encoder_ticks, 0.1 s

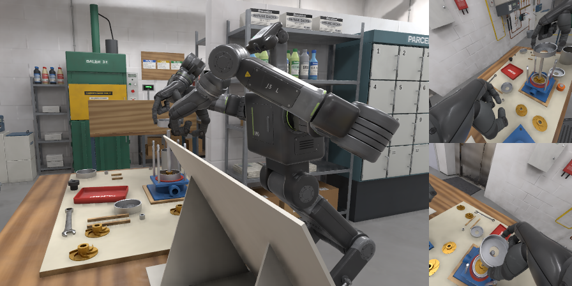R joints 109 30 -73 117 74 -90 88, 436 -9 257, 1 25 -97, 100 6 3, 47, tips 15 5 125, 15 89 126, 6 45 63, -10 42 56, -22 42 51. L joints 87 70 -55 108 107 -77 17, 438 251 233, -17 -30 -94, -87 50 0, 2, tips 18 -34 107, 18 -59 108, 7 -44 74, -10 -40 66, -21 -39 60. Torso joints 242. Base. Camera 647 971 343, -35 -92 -16, -93 36 1
3283,2388,1218,3379,2886,1030,3050,47,15,5,125,15,89,126,6,45,63,-10,42,56,-22,42,51,3039,2840,1422,3272,3264,1174,2239,2,18,-34,107,18,-59,108,7,-44,74,-10,-40,66,-21,-39,60,242,0,0,2048

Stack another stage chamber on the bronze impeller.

3263,2393,1208,3394,2862,1038,3073,32,16,15,125,16,78,126,6,45,63,-10,42,56,-22,42,50,3039,2840,1422,3272,3264,1174,2239,2,18,-34,107,18,-59,107,7,-44,75,-10,-40,65,-21,-39,60,242,0,0,2048
